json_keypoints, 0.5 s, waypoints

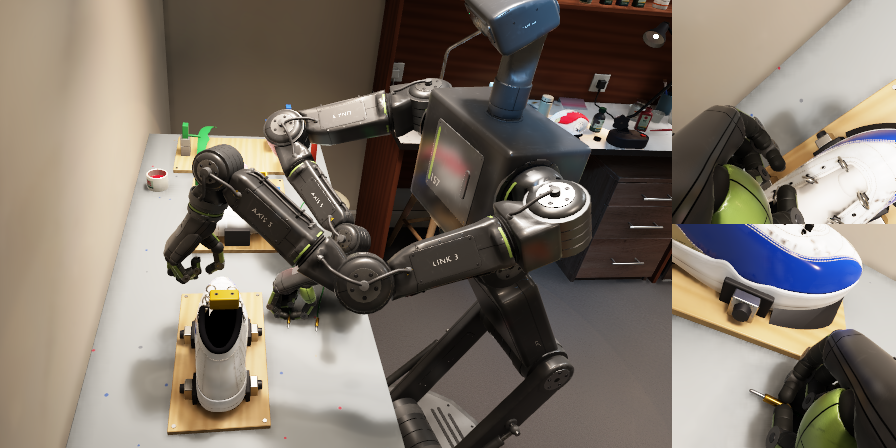R 383 -44 815, 10 16 -98, 93 -36 3, 0, tips 18 36 105, 19 53 108, 6 44 65, -10 41 58, -22 41 52. L 558 -6 990, -34 16 -93, -93 10 36, 5, tips 18 -32 106, 18 -62 108, 7 -44 74, -10 -40 66, -22 -39 59. Base. Camera 655 782 1657, -33 -76 -56, -94 32 11
{"right": {"points": [371.9, -63.2, 933.2, 374.1, -40.7, 814.9, 392.7, -47.9, 815.5], "thumb": [17.7, 36.4, 105.5], "index": [19.0, 53.1, 107.6], "middle": [6.4, 44.3, 64.7], "ring": [-10.2, 40.9, 57.9], "little": [-21.6, 40.9, 52.5]}, "left": {"points": [598.5, -25.7, 1101.4, 545.8, -4.6, 994.9, 569.2, -7.2, 985.8], "thumb": [17.6, -32.5, 106.2], "index": [17.9, -61.8, 107.5], "middle": [6.5, -43.7, 74.2], "ring": [-9.9, -40.3, 65.9], "little": [-21.6, -39.5, 59.3]}, "base": [0.0, 0.0, 0.000]}

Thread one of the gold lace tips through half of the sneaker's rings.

{"right": {"points": [372.4, -63.9, 961.2, 374.6, -41.3, 843.0, 393.3, -48.6, 843.6], "thumb": [17.8, 37.3, 105.7], "index": [19.9, 51.1, 106.9], "middle": [6.4, 44.3, 66.7], "ring": [-10.0, 41.5, 59.2], "little": [-21.1, 40.1, 53.0]}, "left": {"points": [598.4, -25.5, 1101.5, 545.6, -4.4, 995.0, 569.2, -7.1, 985.8], "thumb": [17.7, -32.2, 106.3], "index": [17.8, -61.9, 107.6], "middle": [6.5, -43.7, 73.8], "little": [-21.4, -39.5, 59.4]}, "base": [-0.2, 0.1, 0.000]}
